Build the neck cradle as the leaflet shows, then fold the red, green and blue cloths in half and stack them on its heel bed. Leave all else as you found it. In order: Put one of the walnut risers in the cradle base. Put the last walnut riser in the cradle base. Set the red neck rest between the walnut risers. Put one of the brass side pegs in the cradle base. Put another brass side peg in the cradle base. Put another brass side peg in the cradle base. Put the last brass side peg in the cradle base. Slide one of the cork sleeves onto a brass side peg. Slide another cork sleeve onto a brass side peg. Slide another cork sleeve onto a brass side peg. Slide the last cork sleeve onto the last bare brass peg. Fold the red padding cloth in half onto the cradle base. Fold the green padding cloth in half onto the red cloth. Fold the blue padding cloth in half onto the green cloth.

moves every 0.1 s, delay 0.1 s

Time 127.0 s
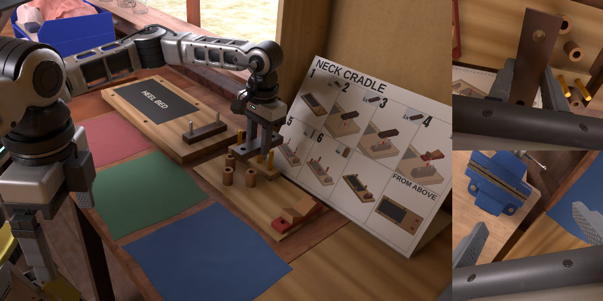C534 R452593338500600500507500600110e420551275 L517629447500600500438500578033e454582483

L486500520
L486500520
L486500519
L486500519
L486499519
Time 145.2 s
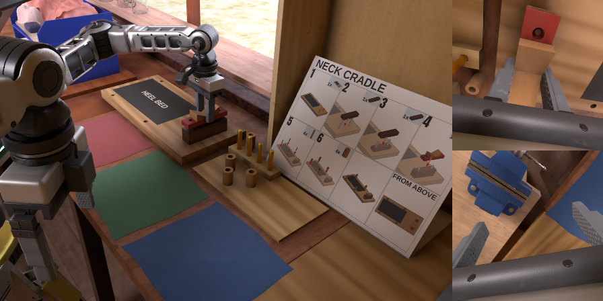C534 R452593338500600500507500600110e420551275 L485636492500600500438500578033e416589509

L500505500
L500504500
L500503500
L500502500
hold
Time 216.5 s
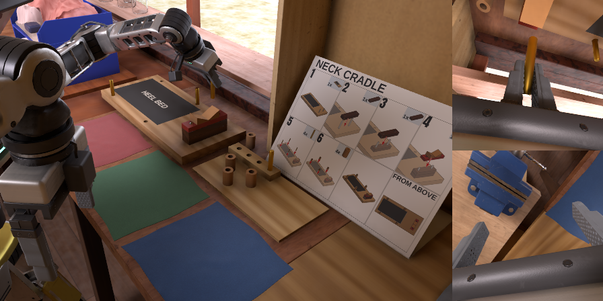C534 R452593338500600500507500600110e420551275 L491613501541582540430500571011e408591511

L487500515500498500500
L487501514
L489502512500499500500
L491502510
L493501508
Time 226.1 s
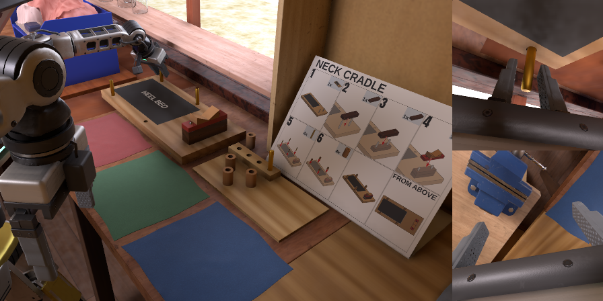C534 R452593338500600500507500600110e420550275 L442641583528582550413500549028e371596508

L499476475500501501500
L507480467499503501500e490499496
L514486463497505502500e495500498
L518491462497505502500e500498500
L521494461497505502500e505499502
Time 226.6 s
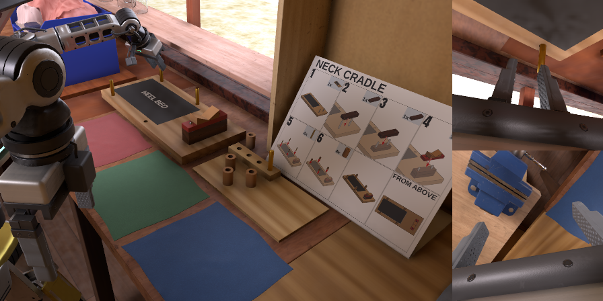C534 R452593338500600500507500600110e420551275 L444631569529583547415500552028e366595506

L521494460497505502500
L521494461497505502500
L520494461497505502500
L520494461497506502500
L521494461497506501500e515500505
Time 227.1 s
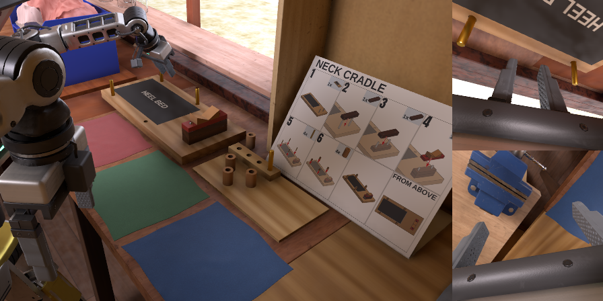C534 R452593338500600500507500600110e420550275 L455627545530587540421499561028e371593508

L523495462497504502500e519502506
L524496463497503502500
L526497464497503502500
L526499465497503502500
L526499465497503503500
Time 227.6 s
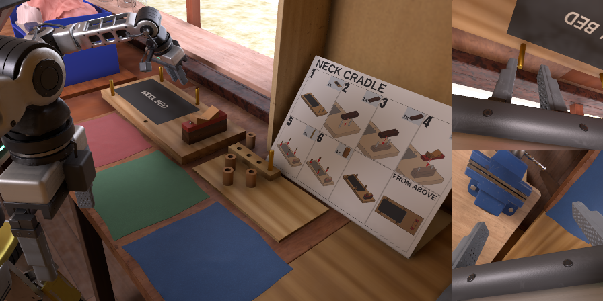C534 R452593338500600500507500600110e420550275 L467625527529589534425499566028e380592511

L526498465497503503500
L527498465497503502500
L526499465497503502500
L526499465497503502500
L527499465497502502500
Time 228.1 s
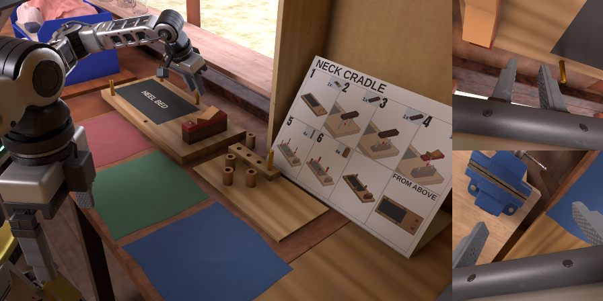C534 R452593338500600500507500600110e420550275 L481624508527592528429500570028e399591512

L527499465498502502500
L528500466498502502500
L529501468498503502500
L530503469
L530503469499502501500e536497484
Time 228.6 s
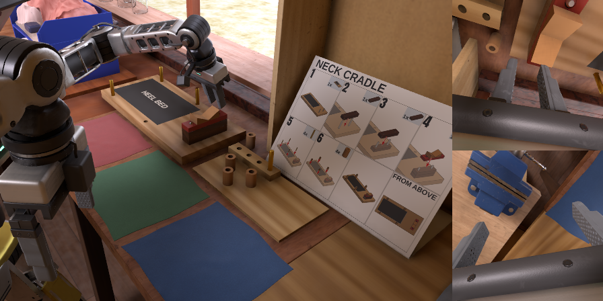C534 R452593338500600500507500600110e420550275 L495624489524594523432500573028e420591508

L531503469499502501500e536495482
L531502469498502501500
L530503468498502501500
L530504469499502501500
L530504469499502501497
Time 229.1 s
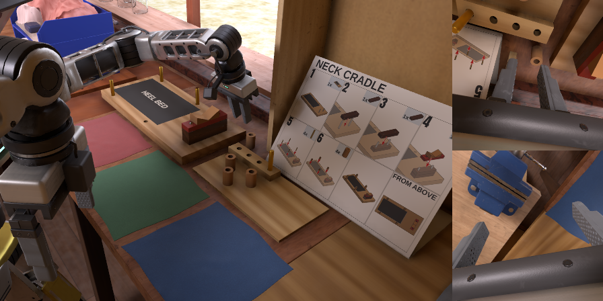C534 R452593338500600500507500600110e420551275 L512625472522596519434500575028e439589498

L531504469499502501497
L529506470499503501500
L523517476499502501500
L516528484499501500500
L508534492
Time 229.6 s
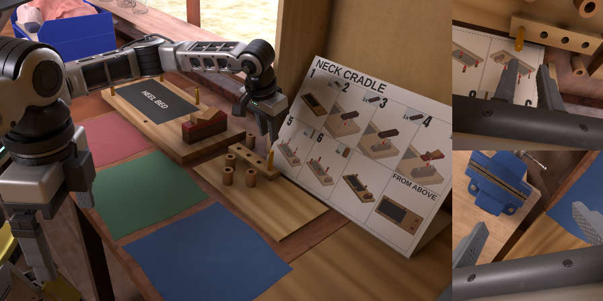C534 R452593338500600500507500600110e420551275 L527630456520597517437499578025e455590483

L502534498
L500528500
L500520500
L500510500
hold
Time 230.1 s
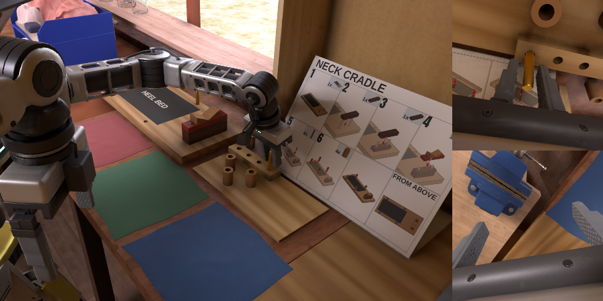C534 R452593338500600500507500600110e420551275 L529645454520597517437500578025e455596482

hold
hold
L500500500500500500475
hold
hold
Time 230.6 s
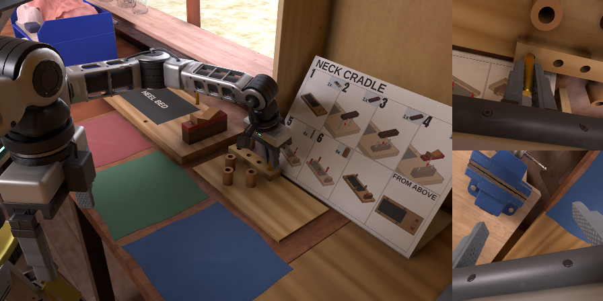C534 R452593338500600500507500600110e420551275 L529646454520596517437500578011e455597482

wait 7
L500499500
hold
L500498500
L500497500
L500497500
L500496500
L500495500
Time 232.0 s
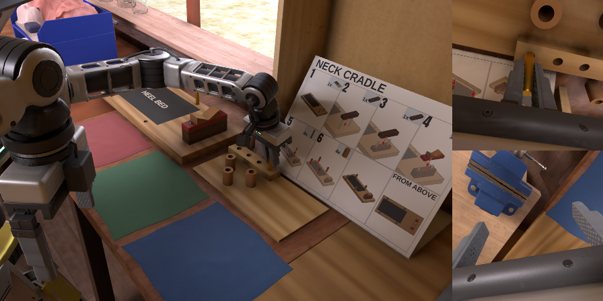C534 R452593338500600500507500600110e420551275 L529645454520597517437500578011e455596482

L500495500
L500495500
L500494500
L500493500
L500493500
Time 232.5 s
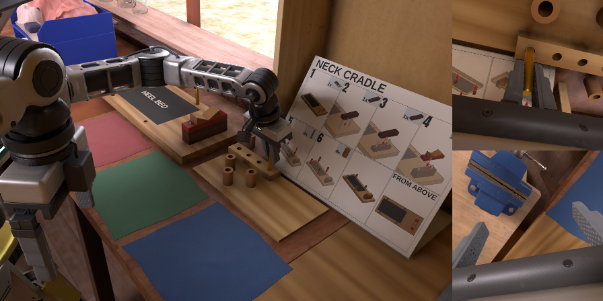C534 R452593338500600500507500600110e420551275 L529642454520596517437500578011e455595482

L500493500
L500491500
L499482499
L498475499
L495476500
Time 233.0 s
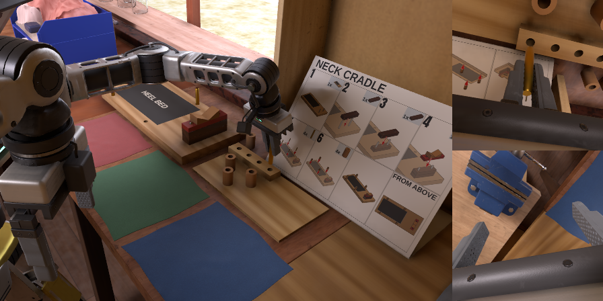C534 R452593338500600500507500600110e420551275 L529635454521596516437500578011e456593482

L492482501500500501500
L487488502
L483493502
L481496502500499500500
L481499502
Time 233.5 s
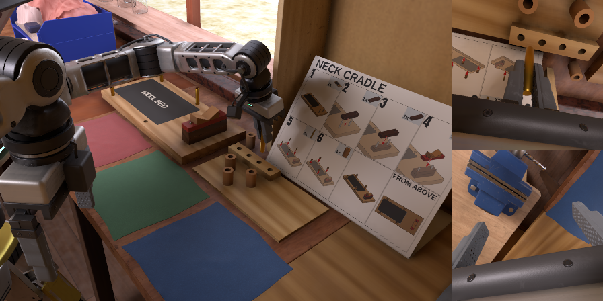C534 R452593338500600500507500600110e420551275 L521628455520597517437500578011e452590486

L481500502
L480500502
L480499502499499500500
L481499502
L481499502500499501500
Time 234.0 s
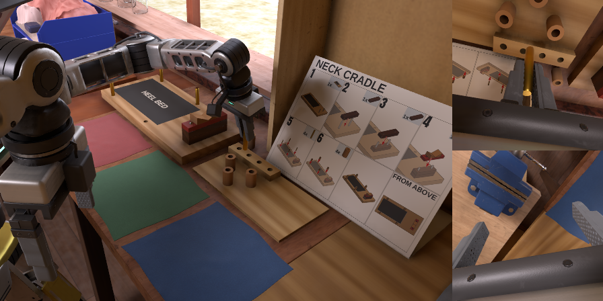C534 R452593338500600500507500600110e420551275 L511628456520597516436500577011e446590493

L481499502
L481499502500499500500
L481500502
L480500502
L480499502
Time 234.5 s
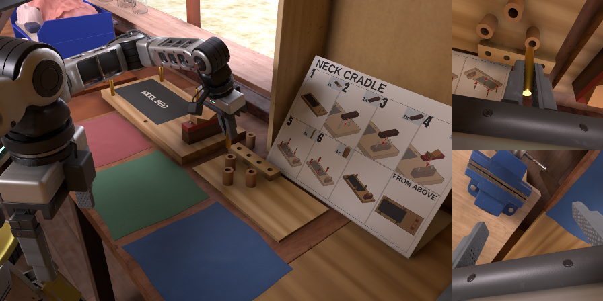C534 R452593338500600500507500600110e420551275 L501627457520597517435500576011e441591497

L481499502500499501500
L481499502
L481499501500499500500
L481500502
L483500503
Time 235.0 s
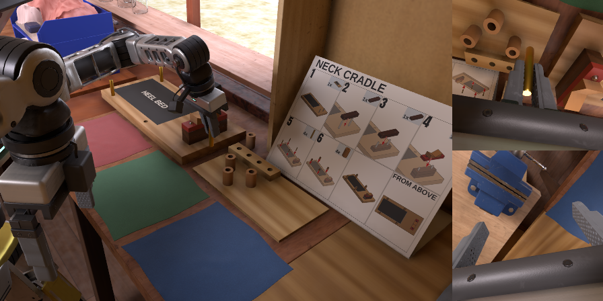C534 R452593338500600500507500600110e420551275 L491627458520597517434500575011e434591501

L486500503
L490500503
L494500502500499500500
L497499501
hold
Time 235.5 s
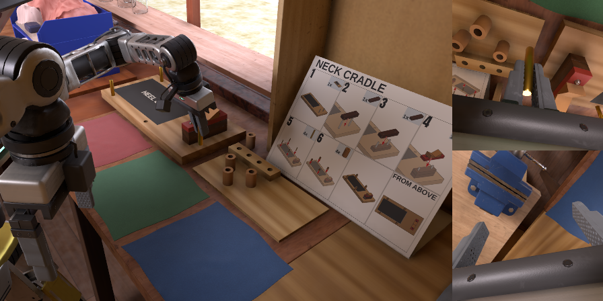C534 R452593338500600500507500600110e420551275 L485627460519597517433500575011e429591504

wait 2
L499500500
L498500501
L496500502
L494500503
L493500504
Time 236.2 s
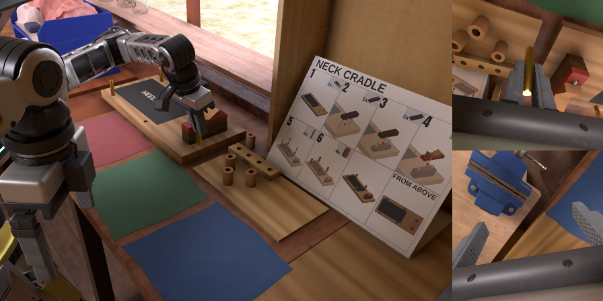C534 R452593338500600500507500600110e420551275 L484627460519597517434500575011e428591505

L492500505
L489500508500499501500
L486500511
L485501513
L485501513500499500500
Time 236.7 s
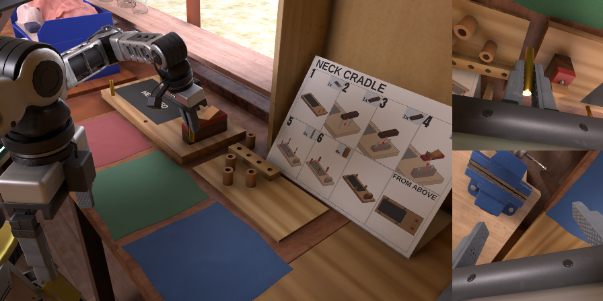C534 R452593338500600500507500600110e420551275 L478627465519597517433500574011e420591508

L485501513
L486500513
L486500513500499500500
L486501513
L486501513
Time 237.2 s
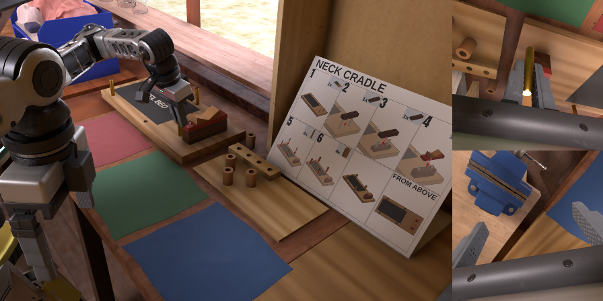C534 R452593338500600500507500600110e420551275 L470628472519597517432500573011e408591511

L486501513
L486501513500499500500
L486501514
L487501515500499500500
L488501515500499500500
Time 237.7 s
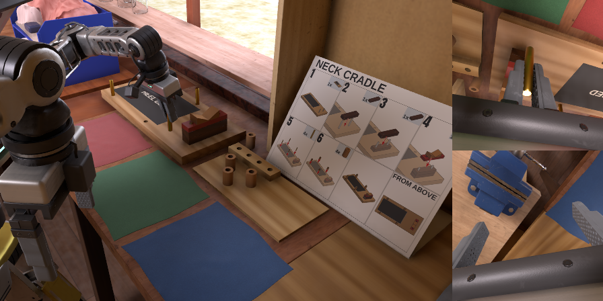C534 R452593338500600500507500600110e420551275 L463628479519597518431500572011e395591512

L489501515500499500500
L489501516e480502499
L489501516500499500500e480504498
L489501516500498500500
L489502516
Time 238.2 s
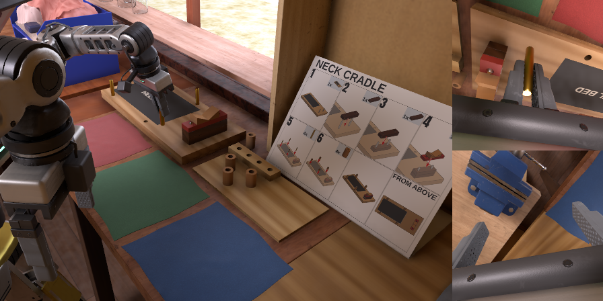C534 R452593338500600500507500600110e420551275 L457629487518597518430500571011e386591512

L489501516
L489501516501499500500
L489501516
L489502516500499500500
L489502517
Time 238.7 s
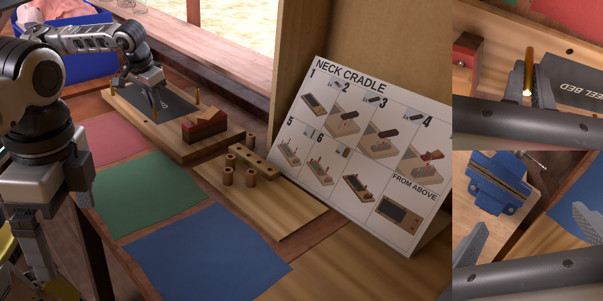C534 R452593338500600500507500600110e420551275 L451630496518597519428500570011e374592509

L489501516500499500500
L489501516500498500500
L489501516e487503495
L489501516e487505493
L489502516500499500500
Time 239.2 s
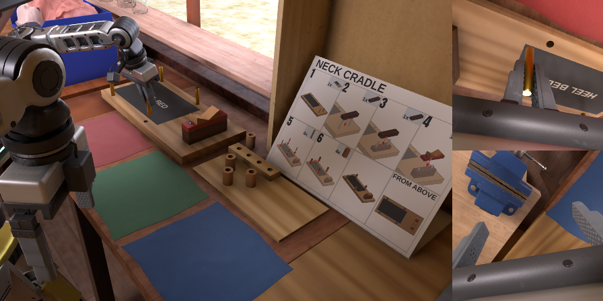C534 R452593338500600500507500600110e420551275 L445631505518597519427500568011e365593506

L490505515
L492508511
L495510507
L498510503
L499508501
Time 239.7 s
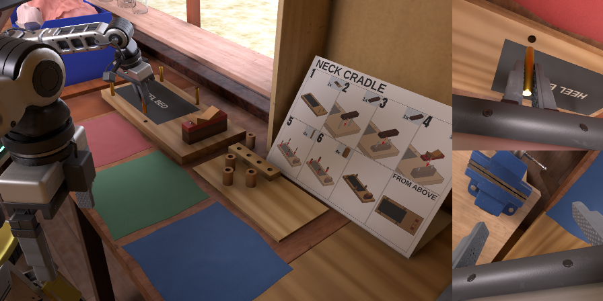C534 R452593338500600500507500600110e420550275 L441634511517597518426500568011e361593504

L500505500
hold
hold
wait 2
L500501499
L500503499
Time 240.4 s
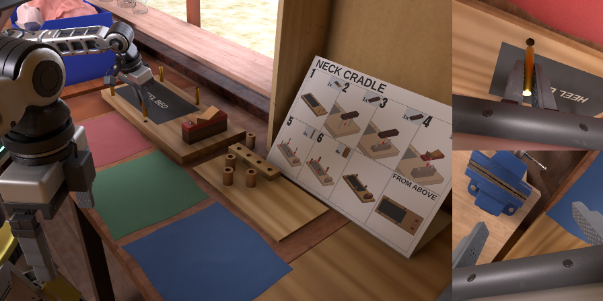C534 R452593338500600500507500600110e420550275 L441636511517597519426500568011e360593504

L500505500
L500505500
L500505500
L500505500
L500506500
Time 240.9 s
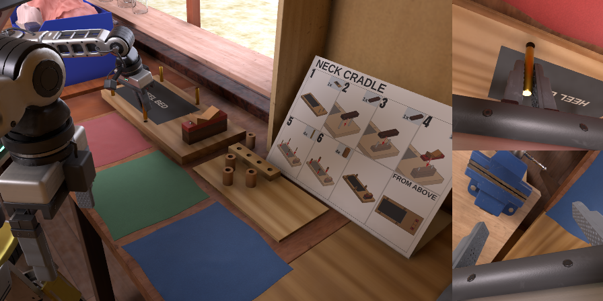C534 R452593338500600500507500600110e420550275 L441639511517597519426500568011e360593503

L500506499
L500505499
L500505500
L500506500e501502500
L500506500e501503500
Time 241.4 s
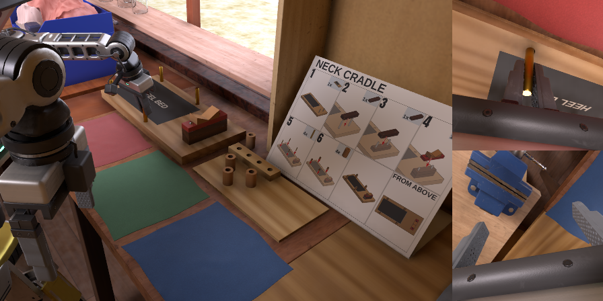C534 R452593338500600500507500600110e420551275 L441643511517597519426500568011e360593503

L500505500e500503499
L500505500
L500505500
L500505500
L500504500
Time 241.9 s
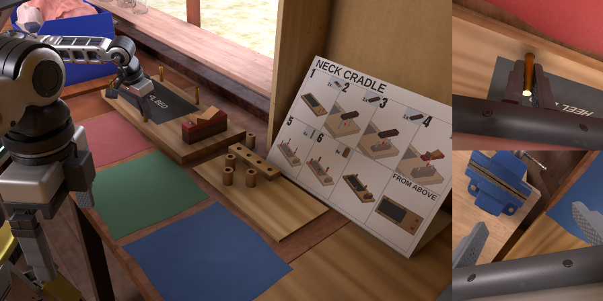C534 R452593338500600500507500600110e420550275 L441645511517597519426500568011e360593503

hold
L500502500
hold
hold
L500500500
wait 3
L500500500500500500529
hold
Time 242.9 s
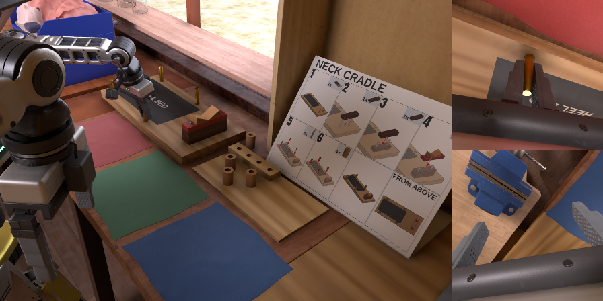C534 R452593338500600500507500600110e420550275 L441645511517597519426500568012e360593503

hold
hold
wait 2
L500495500
L500488500
L500479500
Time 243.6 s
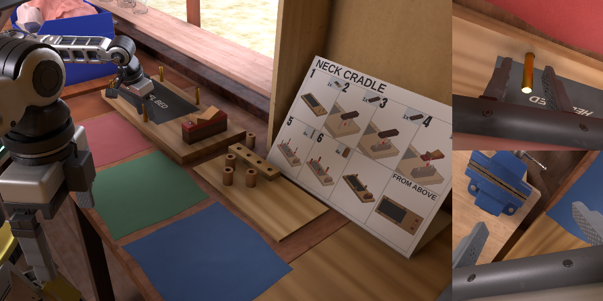C534 R452593338500600500507500600110e420550275 L441643511517597519426500568040e360593503

L500472499
L502467497e507501504
L506467494501500500500e512502507
L514477485502501498500
L521489476503502497500
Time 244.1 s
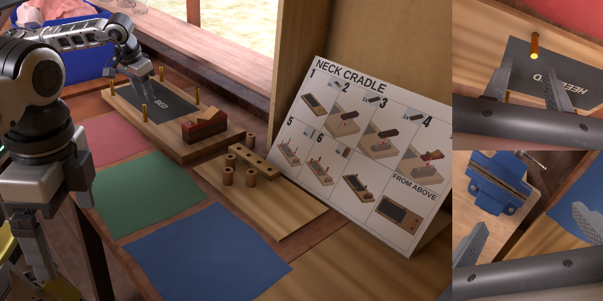C534 R451593338500600500507500600110e420550275 L443628509518596520426500568040e362593505

L525496472504503497500
L526499471504503496500
L526499470504503496500
L526498470504503496500
L526499471504503496500
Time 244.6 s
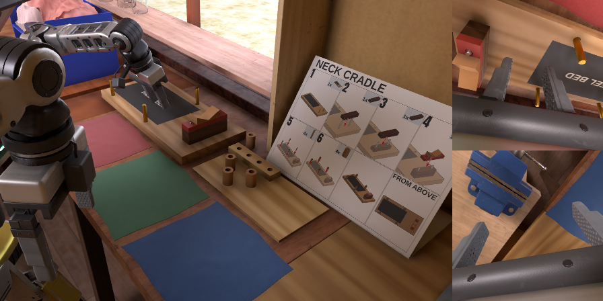C534 R451593338500600500507500600110e420550275 L456626493526593525430500572040e377591510

L526500471503503496500
L527502471503503496500
L527505472503502497500
L528507473503502497500
L528508474502502497500
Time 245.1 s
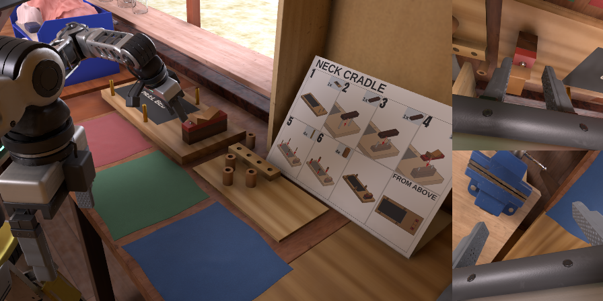C534 R452593338500600500507500600110e420550275 L470628478533590530433500575040e400591512

L528508475502501497500
L528508475502501497500
L528509474502501497500e541503487
L527509474502501497500e539502484
L528508474503501497500
